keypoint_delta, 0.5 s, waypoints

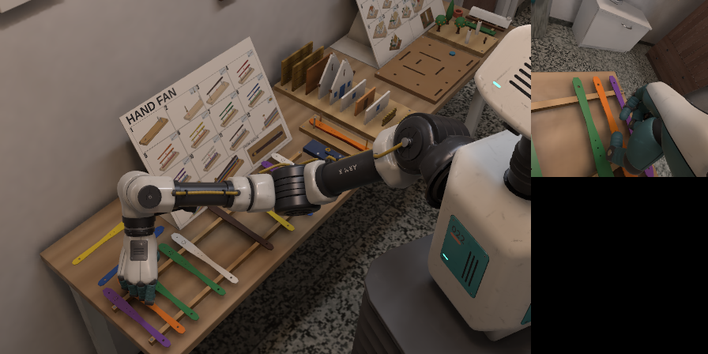R -235 1044 687, -2 100 -3, 4 -3 -100, 9, tips 18 30 106, 17 64 108, 6 43 74, -10 40 66, -21 39 59. Base. Camera 1866, 0 72 70, 100 0 0

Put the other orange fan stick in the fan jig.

R499522481523499504481501508t500499500i500500500m500500500r500500500l499500499 B500500501
